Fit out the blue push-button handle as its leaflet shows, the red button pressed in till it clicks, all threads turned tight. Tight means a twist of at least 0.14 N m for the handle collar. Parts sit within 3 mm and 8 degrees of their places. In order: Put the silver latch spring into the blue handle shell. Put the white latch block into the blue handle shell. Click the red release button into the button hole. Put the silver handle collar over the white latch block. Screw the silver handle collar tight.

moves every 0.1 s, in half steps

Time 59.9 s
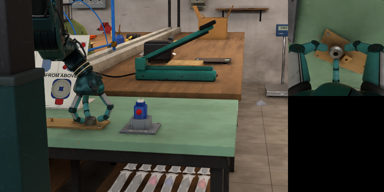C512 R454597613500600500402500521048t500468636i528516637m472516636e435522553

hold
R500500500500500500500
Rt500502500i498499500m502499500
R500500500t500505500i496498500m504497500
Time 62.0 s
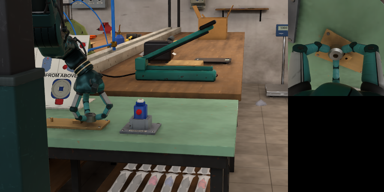C512 R454594613500600500402500521034t500474636i521512635m478512635e435518553

R500454498e500456498
R500464498e500458502
R500480500e500472502
hold
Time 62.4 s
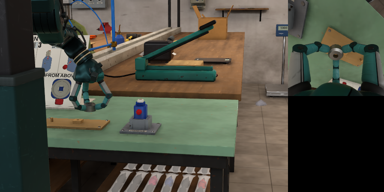C512 R454587613500600500402500521034t500474636i521512635m478512635e435510553

hold
hold
hold
R500476500
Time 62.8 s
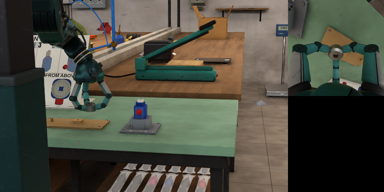C512 R454587613500600500402500521034t500474636i521512635m478512635e435510553

R504456499500496500500
R522446496500478502500
R541450490498458502500
R558464485498440502500
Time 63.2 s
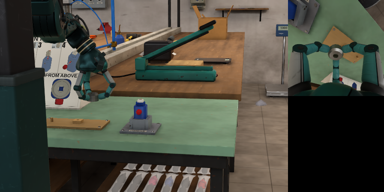C512 R458577612499600500400499507034t500474636i521512635m478512635e437513548

R564480484498430502500
R570490481498426502500
R574492480500426500500
R583494478504430497500
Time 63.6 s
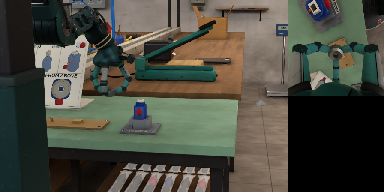C512 R472574609497600498410497458034t500474636i521512635m478512635e441517538

R593496476505436495500i493495496m507495496
R591500475504456497500
R579504479502476498500
R558506485
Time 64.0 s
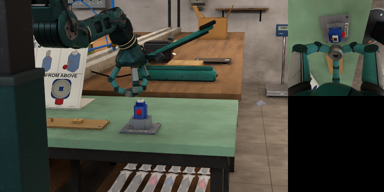C512 R490574604499600500428499430034t500474636i521512635m478512635e447518533

R537504491
R517502495t500505497m507495496
R506500499m507495496
Ri493495497m507495497
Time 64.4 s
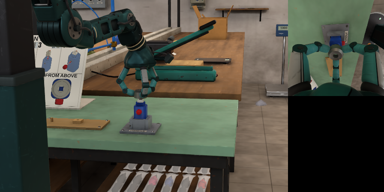C512 R495575603500600500429500430034t500474635i521512635m478512635e448518534

hold
R500500500i493495497m507495497
R500500500500498500500i493495496m507495496
Ri493495496m507495496
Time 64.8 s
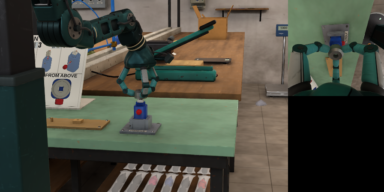C512 R495575603500600500429500430034t500474635i521512636m478512636e448518534

Ri493495496m507494496
Ri493495496m507494496
Ri493495496m507494496
Ri493495496m507494496
R500504500i493495496m507494496
R498510500i493495496m507494496
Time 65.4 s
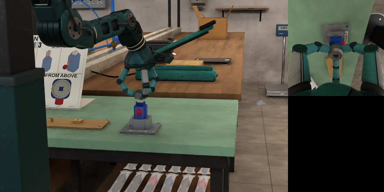C512 R495575603500600500429500429034t500474635i521512636m479512636e448518534

R498512500500502500500t500505498i493495496m507494496
R498512500i493494496m507494496
R500512502i493494496m507494496
R500512502i493494496m507494496
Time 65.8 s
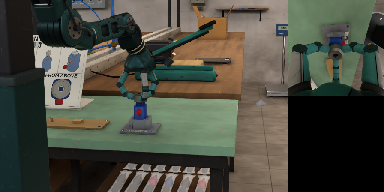C512 R495578603500600500429500430034t500474636i521512636m479512636e448518534

R500512500i493494496m507494496
R500508500i493494496m507494496
Ri493494496m507494496
Ri493494496m506494496
Ri493494496m506494496
R500502500i493494496m506494496
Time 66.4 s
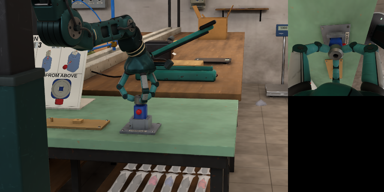C512 R495579603500600500429500430034t500474636i521512636m479512636e448518534

R500502500500510500500i493494496m506494496
R500502502500530500500i493494496m506494496
R500504502500554500500i494494496m506494496
R500504502500576500500i494494496m506494496
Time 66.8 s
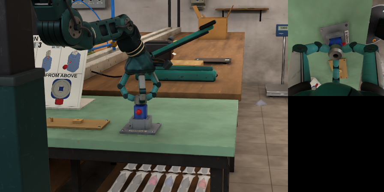C512 R495579603500600500416500445034t500474635i521512636m479512636e448517535

R500504502500592500500i494494496m506494496
R500502502500598500500i494494496m506494496
R500502502500600500500i494494496m506494496
R500502502498600500500i494494496m506494496
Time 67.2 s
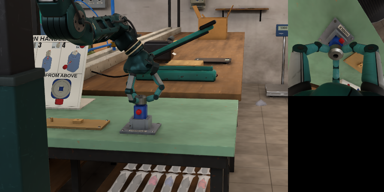C512 R495579603500600501400500508034t500474635i521512635m479512635e450514544

R500502502498600500500i494494496m506494496
R500502502498600502500i494494497m506494497
R500502502500600502500i493494497m506494497
R502502502498598500500i494494497m506494497
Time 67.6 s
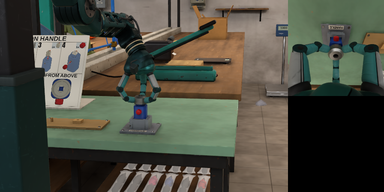C512 R495580603500600501429499571034t500474635i521512635m479512636e456505557

R502502502498588500500i493494496m506494496
R500502502498572502500i493494496m506494496
R500502500500548502500t500503499i497497498m503497498
Rt500501500i500500501m500500501
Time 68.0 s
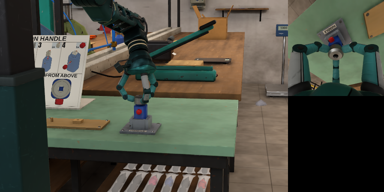C512 R495580603501600501472500596034t500474635i521512635m479512635e463494566

Rt500499500i501500500m499500500
Rt500498500i501501500m499501500
Rt500498500i502501500m498501500
Rt500497500i502501500m498501500
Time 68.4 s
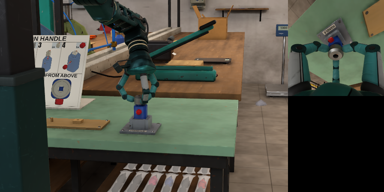C512 R495580603500600501474499597039t500471635i524514636m477513636e463494567

Rt500497500i503501500m497501500
hold
Ri502501500m498501500
hold
R500500500500488500500t500500501
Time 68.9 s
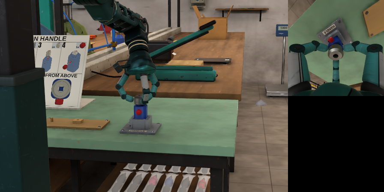C512 R495580603500600501474499597045t500469635i526515636m474515636e463494567

R500500500502466502500
R500502498505438503500
R500500498505412503500m499500500
R498500498505398503500
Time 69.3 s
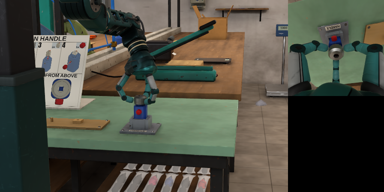C512 R495580603497600503432496573045t500469636i526515636m474515636e458503559

R500500498505392503500
R500500498503390506500
R500500500503390506500
R500500500501390504500
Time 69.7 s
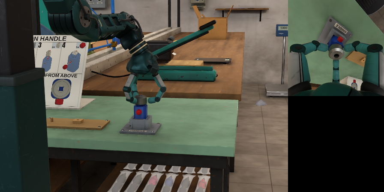C512 R495580603491600500400491504045t500469636i526515636m473515636e453512547

R500500498500392502500
R502500498500402500500
R502500498502420500500
R500500500500448500500
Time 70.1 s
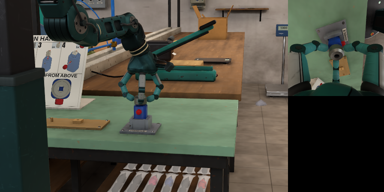C512 R495580603493600495418491444045t500469636i526515636m473515636e451515540

R500500500500476500500
hold
hold
hold
Rt500503500i496498500m504498500
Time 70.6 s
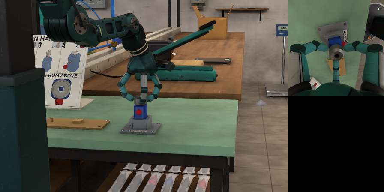C512 R495580603493600494421491440045t500469636i526515636m473515636e451516539

hold
Rt500505500m504498500
Rt500505500i496498500m504498500
Ri500500501m504498500
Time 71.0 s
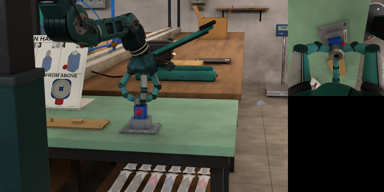C512 R495580603493600494421491440036t500474637i523513637m477513637e451516539

Rt500499499i499499499m501499499
Rt500501498i495497497m504498497
Rt500502498i494496497m505497497
R500500500500512500500
R500500500500534500500
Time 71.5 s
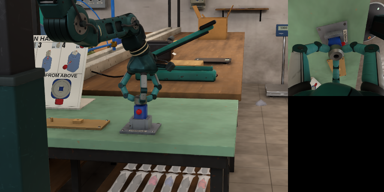C512 R495580603493600494419491442035t500474636i522513636m478513636e451516539

R500500500500560500500
R500500500500584502500t500503499
R500500500500600500500i495497497
R500500502500606500500t500504498m506497497
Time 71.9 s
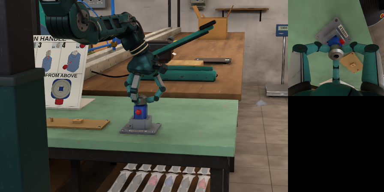C512 R495580603490600500401490492035t500474636i522513636m478513636e452514543

R500500502500608500500i494496496m507496496
R500500502500608500500
R500500502498608500500
R500500502498608502500i494496497
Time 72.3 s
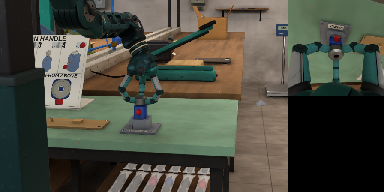C512 R495580603493600506422490562034t500474635i522512635m478513636e456508552

R500500502500608502500
R500500500500610500500
R500500500500608502500
R500500500500608502500
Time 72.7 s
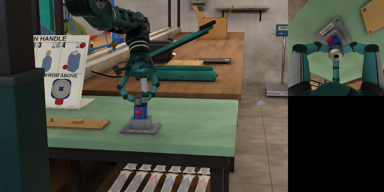C512 R495580603500600510487490599034t500474635i522512635m478513636e462500560

R500500502500608502500
R500500502500608502500
R500498500500608502500
R500500500500608500500
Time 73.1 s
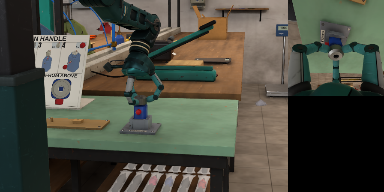C512 R495580603506600508559490580034t500474635i522512635m478513636e469495562

R500500500500608500500
R500500500502608500500
R500500500502608502500
R500500500502608502500
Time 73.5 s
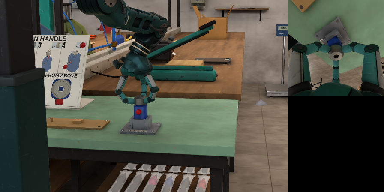C512 R495580603510600502598490517034t500474635i522512636m478513636e469501555

R500500500500608500500
R500500500500606500500
R500500500502608500500
R500500500502608500500
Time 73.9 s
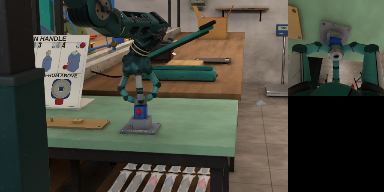C512 R495580603508600494582490444034t500474635i522512636m478513636e464508546

R500500500500608500500
R500500500500606500500
R500500500500606500500
R498500498500606498500
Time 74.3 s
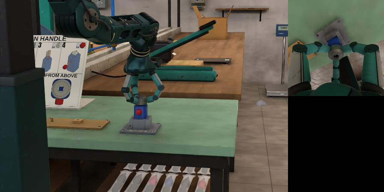C512 R495580603502600490522490403034t500474635i522512636m478513636e457514539

R498500500502596498500i494495496m506495496
R498500500502576500500i494495496m506495496
R500500502502550500500t500502499i497498498m503497498
R500500502500524500500t500499500i500500501m500500501
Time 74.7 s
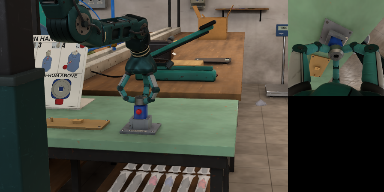C512 R495580603497600492467491406034t500474635i522513635m478513635e453516537

Ri501500500m499500500
Rt500498500i501501500m499501500
R498500500t500498500i502501500m498501500
Rt500497500i502501500m498501500
